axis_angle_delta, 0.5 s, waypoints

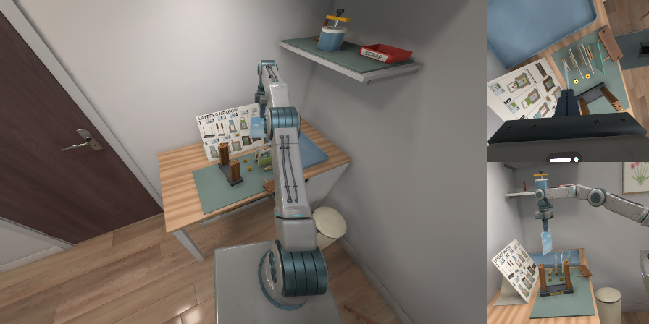R 750 -69 333, 0 1 -100, -99 10 0, 1. Camera 1 139 811, 66 -9 -74, -14 -99 0

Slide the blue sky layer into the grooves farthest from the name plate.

position: -3.3 5.4 6.9; rotation: 0.04 -0.01 -1.00 20.8; gripper: 0.0
